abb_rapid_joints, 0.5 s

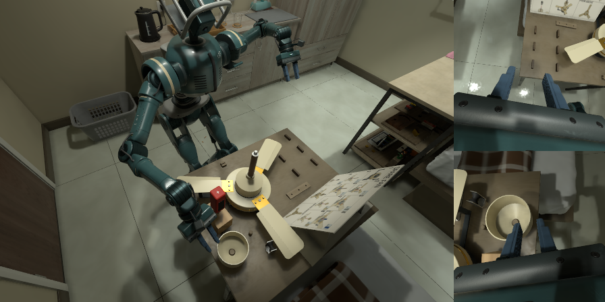R joints 43 52 -24 76 -125 66 3, 623 -472 898, 64 0 -77, 0 -100 -1, 26. L joints 85 101 -62 137 -86 64 20, 378 326 1055, 63 -23 -74, -34 -94 0, 48. Torso joints 340. Base. Camera 776 -602 1607, -42 48 -77, 73 69 4
T_ROB_R: MoveAbsJ [43.1,52.4,-23.7,76.1,-125.1,65.9,3.4], vmax, fine, tool0;
T_ROB_R: g_MoveTo 26.3;
T_ROB_L: MoveAbsJ [84.7,101.3,-62.2,137.0,-86.0,64.3,19.9], vmax, fine, tool0;
T_ROB_L: g_MoveTo 47.9;
Set_torso [340.2];
Set_base [0.0,0.0,0.0];

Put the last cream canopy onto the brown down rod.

T_ROB_R: MoveAbsJ [45.6,48.4,-25.8,68.6,-126.8,62.9,0.1], vmax, fine, tool0;
T_ROB_L: MoveAbsJ [84.6,101.3,-62.0,137.0,-86.1,64.4,20.0], vmax, fine, tool0;
Set_base [0.0,-0.1,0.0];
